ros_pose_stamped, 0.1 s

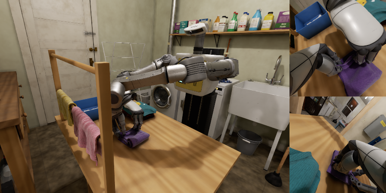R 609 15 836, 10 20 -97, -1 98 20, 2, tips 17 39 135, 25 57 137, 7 57 137, -11 52 132. L 702 13 836, -14 37 -92, 6 93 37, 2, tips 17 -43 134, 25 -60 135, 6 -62 135, -12 -55 131. Base. Camera 1026 521 1252, -63 -69 -34, -75 66 4
right_pose: {position: {x: 0.6089, y: 0.0152, z: 0.8358}, orientation: {x: -0.002, y: 0.993, z: 0.102, w: 0.053}}
right_gripper: {position: 0.0023}
right_thumb: {thumb_x: 0.0165, thumb_y: 0.0387, thumb_z: 0.1347}
right_index: {index_x: 0.0247, index_y: 0.0574, index_z: 0.1367}
right_middle: {middle_x: 0.0066, middle_y: 0.0570, middle_z: 0.1367}
right_ring: {ring_x: -0.0111, ring_y: 0.0520, ring_z: 0.1316}
left_pose: {position: {x: 0.7024, y: 0.0129, z: 0.8362}, orientation: {x: -0.018, y: -0.979, z: -0.189, w: 0.075}}
left_gripper: {position: 0.0019}
left_thumb: {thumb_x: 0.0173, thumb_y: -0.0428, thumb_z: 0.1337}
left_index: {index_x: 0.0253, index_y: -0.0601, index_z: 0.1352}
left_middle: {middle_x: 0.0058, middle_y: -0.0617, middle_z: 0.1352}
left_ring: {ring_x: -0.0115, ring_y: -0.0552, ring_z: 0.1311}
base: {forward: 0.0000, left: 0.0000, turn_left: 0.000}

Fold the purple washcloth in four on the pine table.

right_pose: {position: {x: 0.6092, y: 0.0156, z: 0.8358}, orientation: {x: -0.002, y: 0.993, z: 0.101, w: 0.053}}
right_gripper: {position: 0.0000}
right_thumb: {thumb_x: 0.0191, thumb_y: 0.0610, thumb_z: 0.1261}
right_index: {index_x: 0.0215, index_y: 0.0410, index_z: 0.1302}
right_middle: {middle_x: 0.0059, middle_y: 0.0481, middle_z: 0.1322}
right_ring: {ring_x: -0.0111, ring_y: 0.0515, ring_z: 0.1313}
left_pose: {position: {x: 0.7022, y: 0.0137, z: 0.8360}, orientation: {x: -0.020, y: -0.979, z: -0.190, w: 0.076}}
left_gripper: {position: 0.0000}
left_thumb: {thumb_x: 0.0193, thumb_y: -0.0610, thumb_z: 0.1266}
left_index: {index_x: 0.0228, index_y: -0.0492, index_z: 0.1311}
left_middle: {middle_x: 0.0057, middle_y: -0.0554, middle_z: 0.1323}
left_ring: {ring_x: -0.0115, ring_y: -0.0551, ring_z: 0.1311}
base: {forward: 0.0001, left: 0.0000, turn_left: 0.000}
